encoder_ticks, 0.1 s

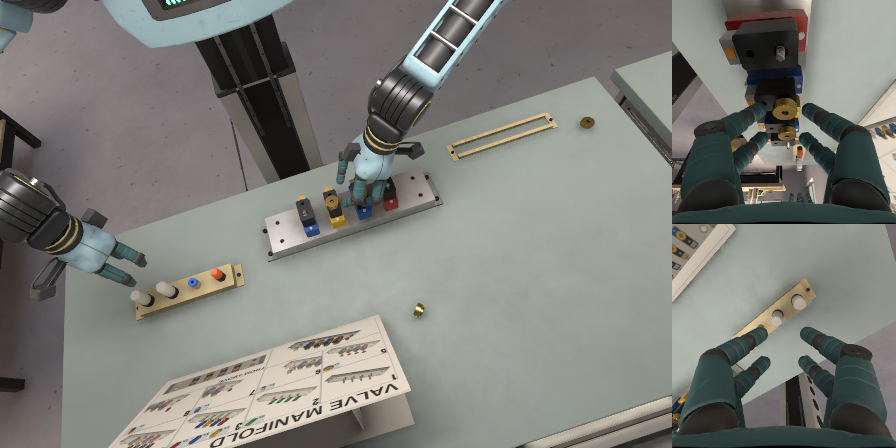R joints 45 69 -55 116 -107 90 -10, 413 -299 170, 0 0 -100, -61 -79 0, 33, tips 18 -24 131, 19 25 131, -19 25 131, -19 -24 131. L joints 81 58 -109 117 -90 48 49, 385 125 121, -3 -42 -91, 100 -8 1, 36, tips 19 26 131, 19 -26 131, -19 -26 131, -19 26 131. Torso joints 846. Base. Camera 765 67 763, -45 1 -89, 29 95 -14
2562,2832,1425,3367,836,3069,1934,33,18,-24,131,19,25,131,-19,25,131,-19,-24,131,2969,2708,811,3374,1021,2599,2602,36,19,26,131,19,-26,131,-19,-26,131,-19,26,131,846,0,0,2048

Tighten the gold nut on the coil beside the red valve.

2562,2831,1425,3366,836,3070,1933,33,18,-24,131,19,24,131,-19,25,131,-19,-24,131,2929,2749,818,3487,686,2568,3225,36,19,26,131,19,-26,131,-19,-26,131,-19,25,131,846,0,0,2048
